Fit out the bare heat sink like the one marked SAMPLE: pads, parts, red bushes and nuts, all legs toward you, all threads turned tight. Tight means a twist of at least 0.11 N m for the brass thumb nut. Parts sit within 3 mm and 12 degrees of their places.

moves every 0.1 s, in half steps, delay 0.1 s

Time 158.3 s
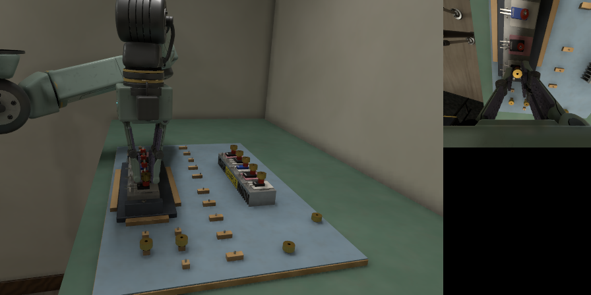C517 R469552374500600500594500535016e454511460

R500498500500500500500
R500498500500500500510
R500500500500500500507
hold
hold
R500500500500498500500
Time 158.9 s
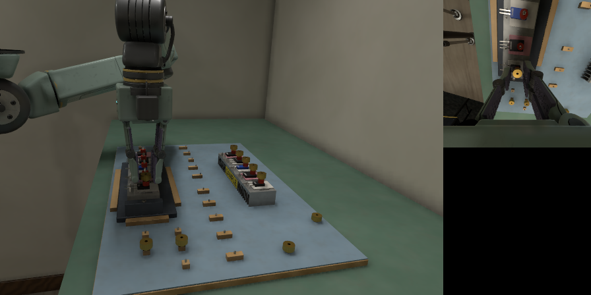C517 R469551374500600500594500535023e454511460

R500500500500464500500
R500500500500420500500
R500500500500394500500
R500500500500390500500
R500500500500390500500
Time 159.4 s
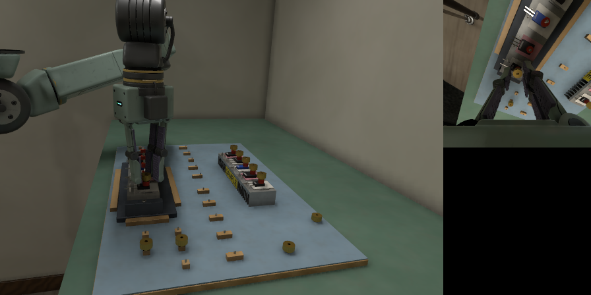C517 R469552374500600500567500575023e451505461

R500500500500388500500e484468500
R500500500500388500500e490482500
R500500500500386500500e498500501
R500500500500390500500e500502500
R500500500500390500500e500502500
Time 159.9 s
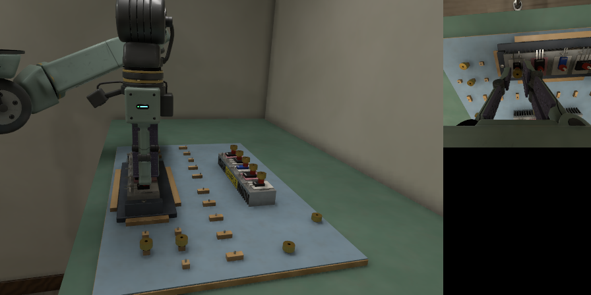C517 R469552374500600500471500596023e448498461

R500500500500390500500e503506500
R500500500500386500500e500500500
R500500500500386500500e503504500
R500500500500388500500e497494500
R500500500500390500500e499498498
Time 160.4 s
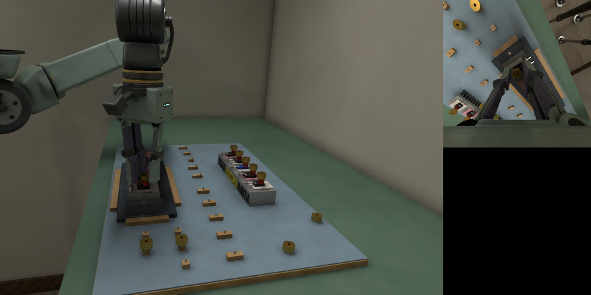C517 R469552374500600500403500526023e448499461

R500500500501390502500e500498500
R500500500500388500500e500500500
R500500500500390500500e503506500
R500500500500388500500e500502500
R500498500500388500500e502504499
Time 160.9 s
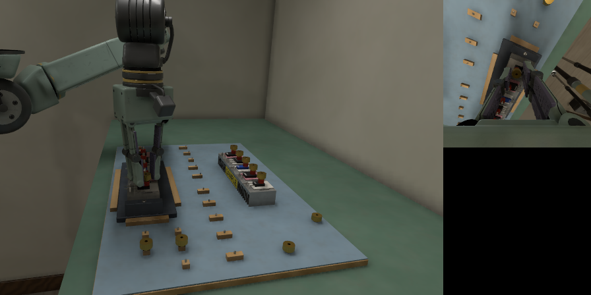C517 R469552374500600500427500432023e448498461

R500500500500388500500e500502500
R500500500500388500500e502500499
R501500502501388502500e499494498
R500500500501390502500e497494500
R500500500500386500500e500502500
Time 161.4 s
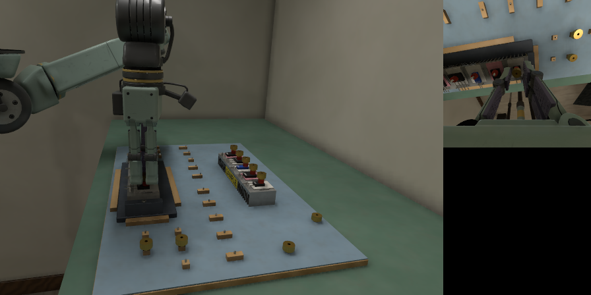C517 R469551374500600500519500402023e448498461

R500500500500390500500e497494500
R500500500500388500500e499496498
R500500500501394502487e496492498
R500500500500460500500
R500500500500548500500e516530500
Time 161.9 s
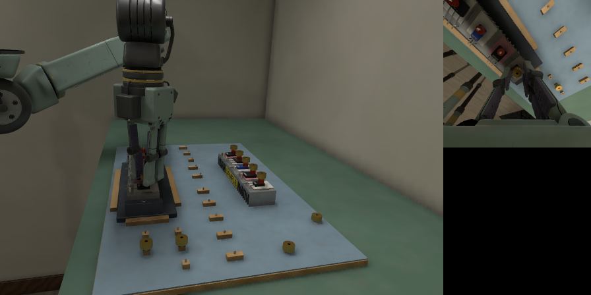C517 R469552374500600500594500465022e447497461

R500500500500598500500
R502500499500610500500
R502500499499612498500
R502500499499614498494e510524500
R500500497498614501500e503506500
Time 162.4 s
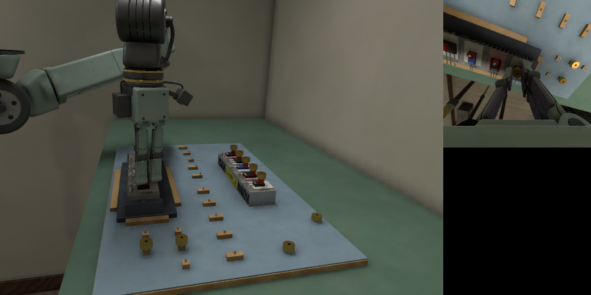C517 R469552374500600500547500412016e452507461

R500500497498612501500e500500500
R500500497499612498500e496492501
R500500497499614498500e500500500
R500500497498612501500e500498500
R500500497498614501500e504508499
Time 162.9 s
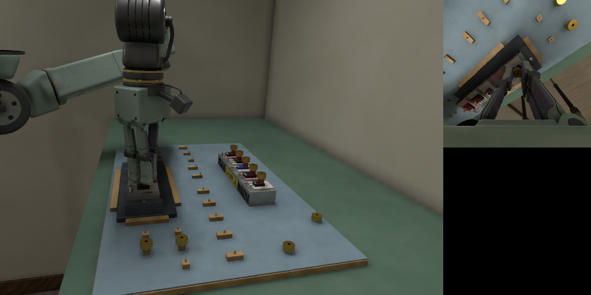C517 R469552374500600500449501414016e452507461

R499500498498614501500e500500500
R499500498497614500500e500504500
R497500497498614501500e497494503
R497500497498610501500e502502499
R499500498498614501500e498498501
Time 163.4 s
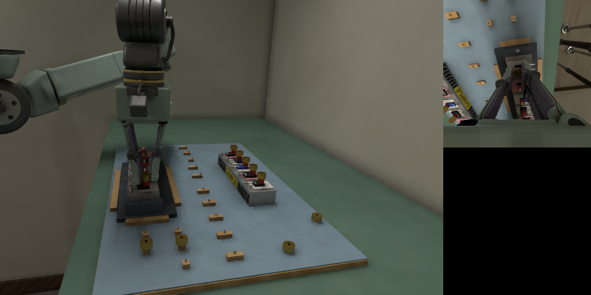C517 R469552374500600500400500498016e452507461

R499500498498612501500
R499500498500612500500e502502499
R499500498500610500500e497492500
R497500500500614500500e496490501
R497500500498612501500e500502500
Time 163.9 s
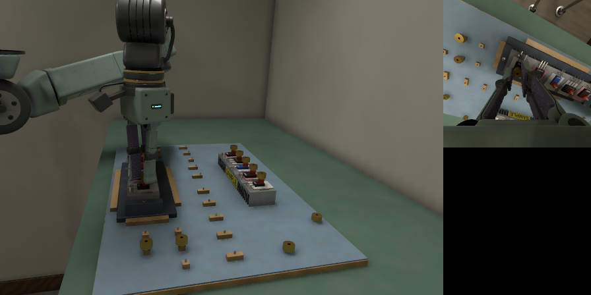C517 R469552374500600500446500584016e452507461

R497500500498610501500e500502500
R497498500500612500500e503506500
R500498500500612500500e502500499
R500498500500612500500
R500498500500610500500e503506500
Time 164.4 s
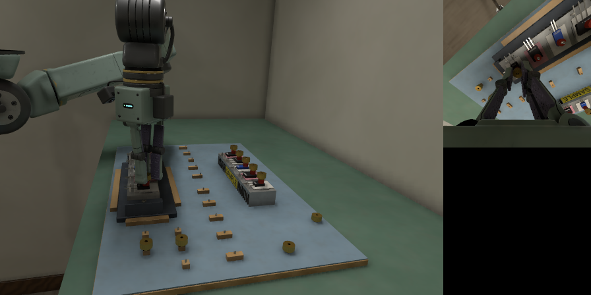C517 R469552374500600500544500590016e452508461

R500498500500608500500e503506500
R500498500500574500500
R500498500500532500500
hold
hold
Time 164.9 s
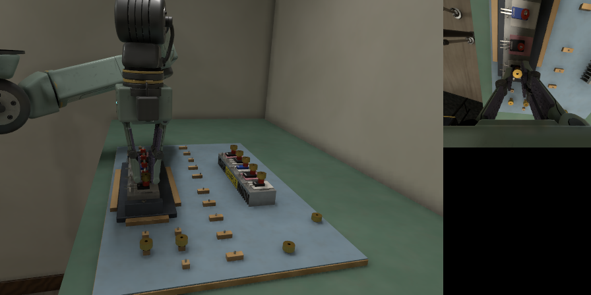C517 R469552374500600500593500536016e454511460

hold
hold
hold
hold
R500496500500500500510
R500498500500500500507
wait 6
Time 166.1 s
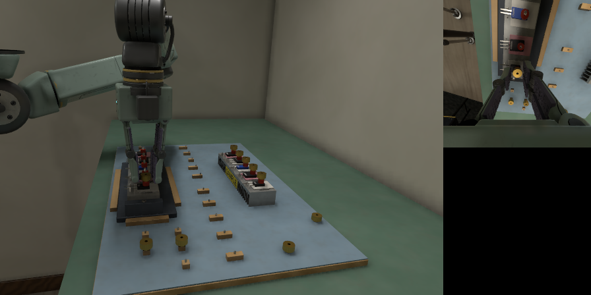C517 R469551374500600500593500537023e454510460

R500500500500484500500
R500500500500442500500
R500500500500406500500
R500500500500390500500
R500500500500388500500e473444504
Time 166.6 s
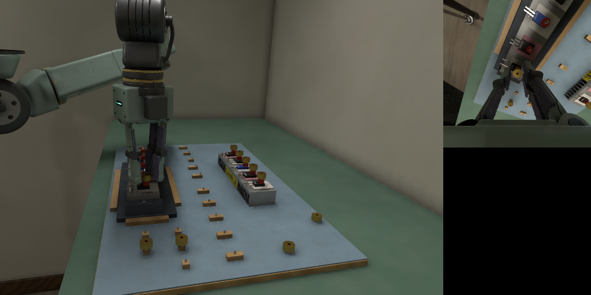C517 R469551374500600500566500576023e452506461

R500500500500390500500e481464502
R500500500500388500500e490482500
R500500500500392500500e501504502
R501500502500390500500e496496501
R500500500500390500500e498500501
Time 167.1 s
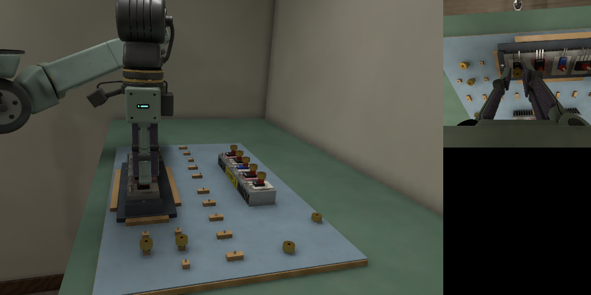C517 R469551374500600500471500596023e448498461

R500500500500388500500e497496500
R500500500500390500500e500500500
R500500500500388500500e503506500
R500500500500390500500e500500500
R500500500500390500500e503506500
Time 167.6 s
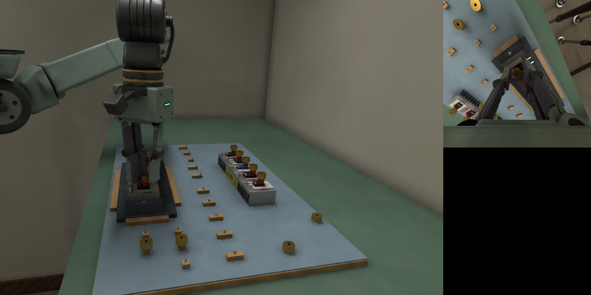C517 R469551374500600500403500525023e448498461

R500500500500390500500e502502499
R500500500500386500500e502502499
R500500500501388502500e496490498
R500500500501390502500e499496498
R500498500500388500500e502502499
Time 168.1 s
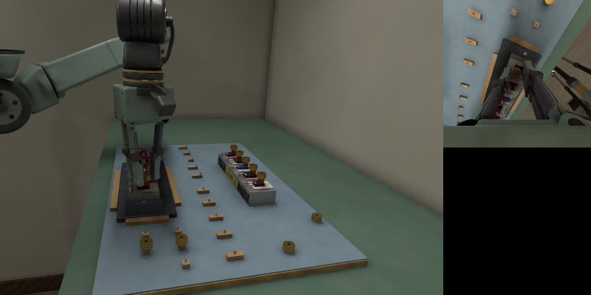C517 R469552374500600500428500431023e448498461

R500500500500390500500e500500500
R500500500500390500500e502504499
R500500500502390499500e500500500
R500500500500386500500e502502499
R500500500500388500500e503506500
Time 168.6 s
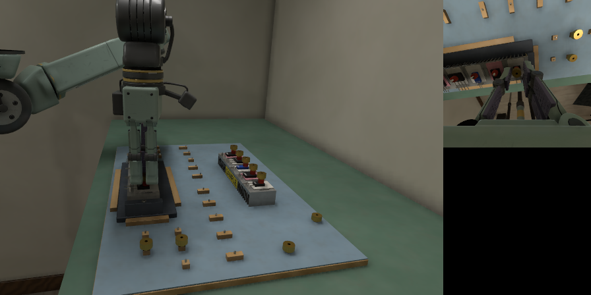C517 R469551374500600500521500402023e448498461

R500500500501390502500e500500500
R500500500501388502500e499496498
R500500500500386500500e494490499
R500500500500422500477
R500500500500506500500
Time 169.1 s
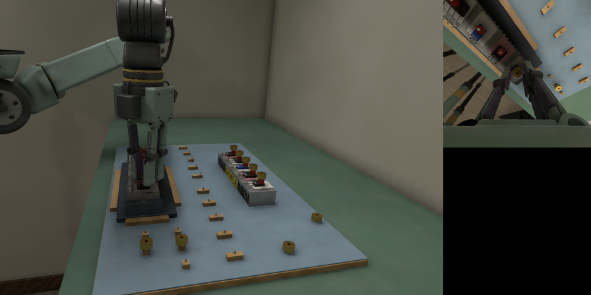C517 R469551374500600500593500464023e447498461

R500500500500578500500e521540501
R500500500500606500500
R502500499500610500500
R502500499499612498500e512526498
R502500499497610500500
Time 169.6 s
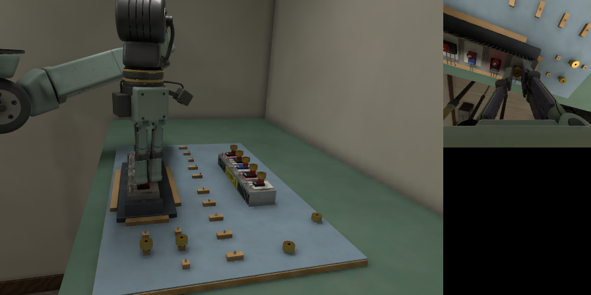C517 R469551374500600500546500411016e451505461

R502500499500612500500e502502499
R502500499500610500500e502502499
R500500497497610500500e497496500
R500500497497612500500e498500501
R500500497497610500500e497494500
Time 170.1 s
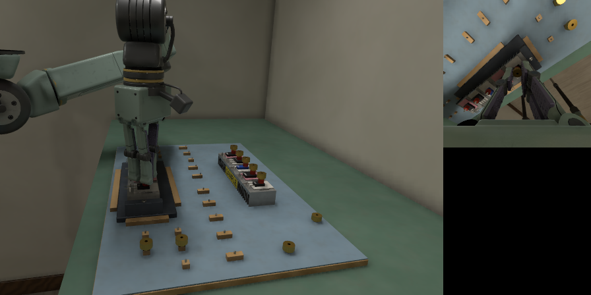C517 R469551374500600500449500414015e452507461

R500500497498612501500e503504497
R500500497498612501500e500500500
R499500498498612501500e503508500
R499500498497610500500e500502500
R499500498497612500500e502506499
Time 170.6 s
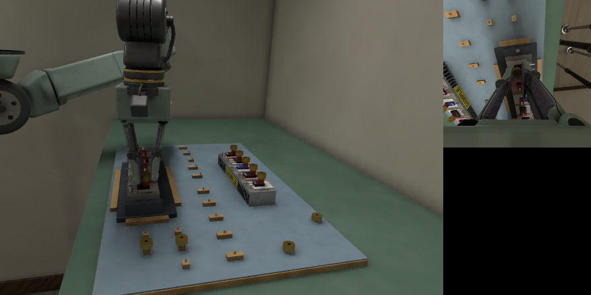C517 R469551374500600500400500498015e452507461

R499500498500610500500e500498500
R499500498500612500500e497492500
R499500498500612500500e500498500
R499500498498608501500e500500500
R499500498498612501500e502504499
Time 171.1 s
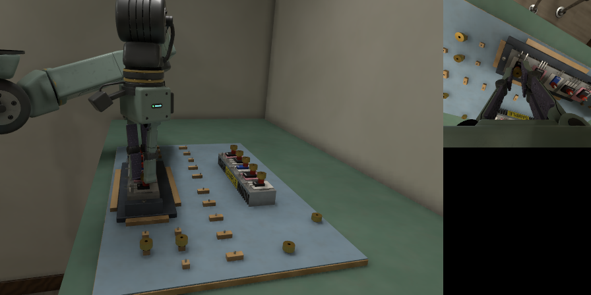C517 R469551374500600500445500584015e452507461

R499500498500612500500e502502499
R500500500500614500500e503504497
R500500500500602500500e497492503
R500500500499570498500e493486503
R502500499499542498500
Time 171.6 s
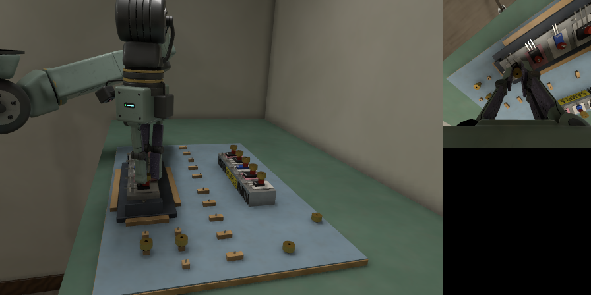C517 R469551374500600500535500594016e452507461

R500500500500524500500
R500500500500514500500
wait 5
R500502500
hold
hold
R500502500500512500500
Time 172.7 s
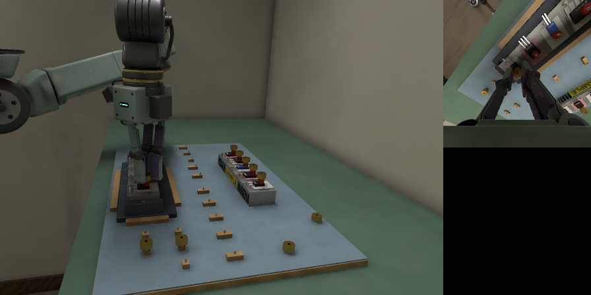C517 R469551374500600500550500587015e452507461

R500502500500524500500
R500502500500524500500
R500502500500516500500
hold
hold
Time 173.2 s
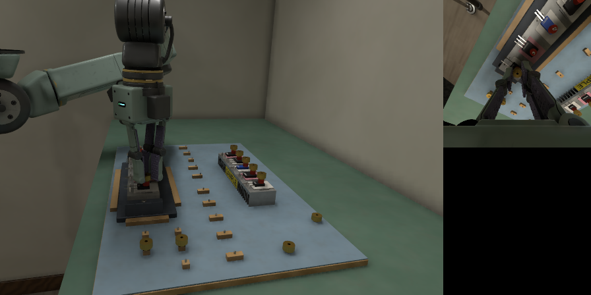C517 R469551374500600500561500579016e453509461

R500502500500502500510
R500502500500502500508
hold
hold
R500496500
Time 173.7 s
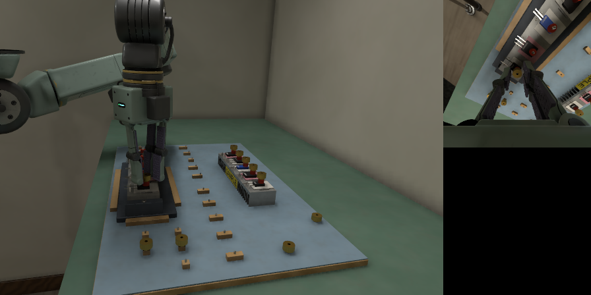C517 R469552374500600500562500578024e453509461

R499482498500498500500
R502468496500492500500
R503468487500476500500
R506474479501458502506
R507486471501442502500
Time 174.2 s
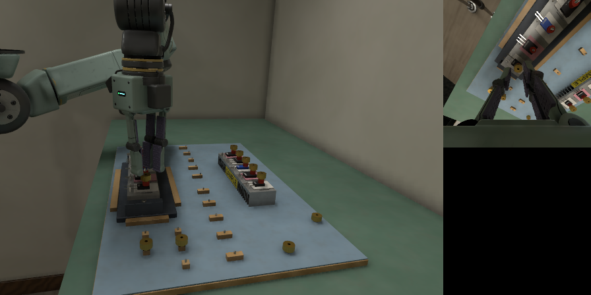C517 R469547373500600500556500583024e453505459

R509494464500430500500
R508500462500424500500
R510500461500422500500e513480469
R510502461499422498500e518492468
R510506461499424498500e525508467
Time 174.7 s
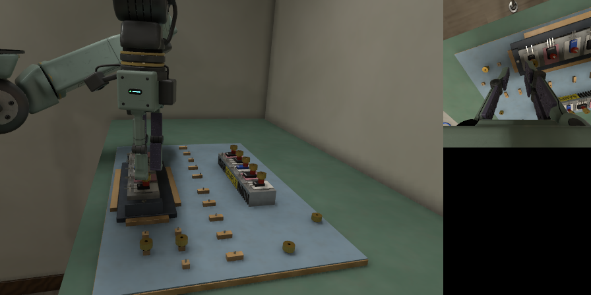C517 R471545363500600500497500600030e454496451

R508512462500426500500e520504468
R509518464500424500500e522508467
R509524464500422500500e523512468
R508528462500424500500e520508468
R510530461500424500500e524518465
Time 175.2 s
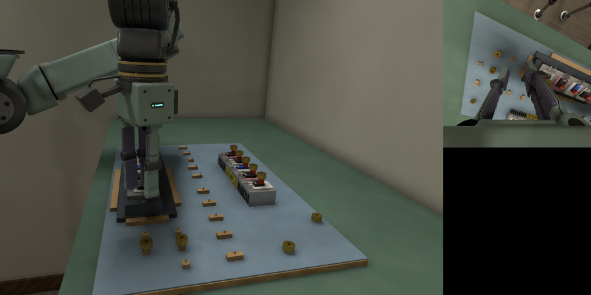C517 R474548353500600500433499574030e460497442

R508530462499424498500e519514469
R508528465499426498500e512498470
R509526467500432500500e513504469
R505518475500450500500e517522476
R503512485500468500500e513522487
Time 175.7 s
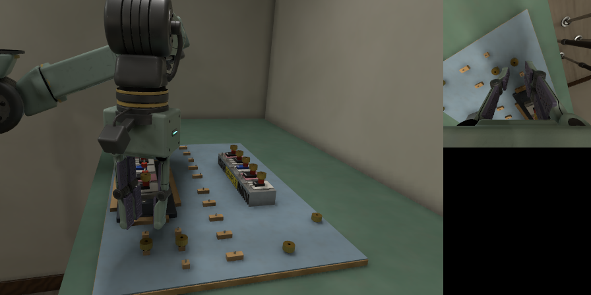C517 R476556343500600500401500516030e465499433

R502506493499484498500
hold
hold
hold
R500500500
